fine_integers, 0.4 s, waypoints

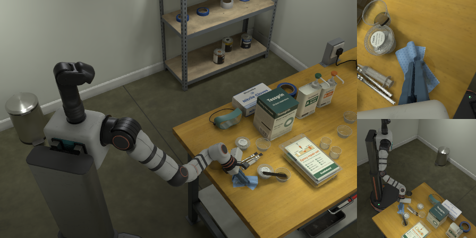R 291 -607 19, -2 -62 -78, -100 4 0, 2. Camera -770 -603 1458, 68 19 -71, 25 -97 -2
29120,-60715,1883,17923,-18627,6319,244

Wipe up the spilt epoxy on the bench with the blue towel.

26554,-60862,1383,17498,-18788,6195,0
